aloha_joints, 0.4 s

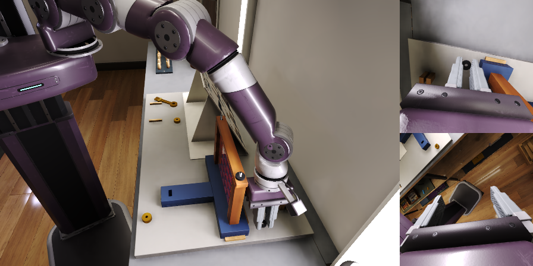R joints 12 -3 30 131 57 31 75, 320 -145 319, 16 40 -90, 67 -72 -21, 94. L joints 30 86 0 51 13 36 117, 555 438 61, 16 -6 -98, -38 -93 0, 18. Torso joints 871. Base. Camera 749 143 602, -66 39 -64, 51 86 1
[0.521, 1.506, 0.003, 0.896, 0.235, 0.636, 2.049, 0.19, 0.209, -0.059, 0.529, 2.285, 1.001, 0.535, 1.310, 1.00, 0.871, 0.000, 0.000, 0.000]

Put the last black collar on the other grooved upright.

[0.623, 1.191, 0.092, 1.214, 0.247, 0.544, 2.093, 0.14, 0.210, -0.059, 0.530, 2.285, 1.002, 0.535, 1.309, 1.00, 0.871, 0.000, 0.000, 0.000]
